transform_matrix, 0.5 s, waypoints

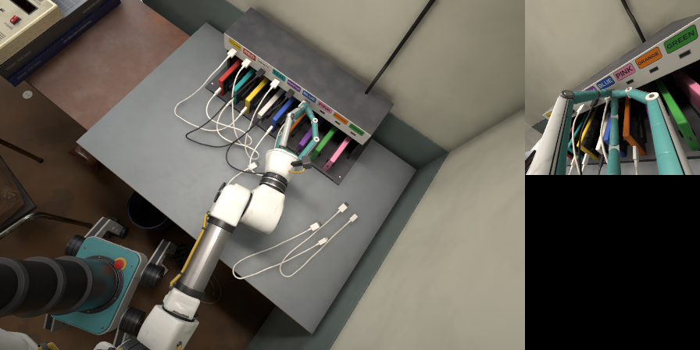R 614 -484 146, 100 -5 -6, -7 -42 -91, 0, tips 0 -7 197, 2 3 196, -4 7 198. Base. Camera 180 -464 841, 32 3 -95, 33 -94 8
matrix: -0.019 -0.073 0.997 0.614 -0.907 -0.419 -0.048 -0.484 0.421 -0.905 -0.058 0.146; gripper: 0.000; thumb: 0.000 -0.007 0.197; index: 0.002 0.003 0.196; middle: -0.004 0.007 0.198
base: 0.000 0.000 0.000

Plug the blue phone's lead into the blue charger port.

matrix: -0.019 -0.072 0.997 0.614 -0.907 -0.419 -0.047 -0.482 0.422 -0.905 -0.058 0.146; gripper: 0.021; thumb: 0.000 0.010 0.190; index: -0.017 -0.010 0.186; middle: 0.018 -0.010 0.187
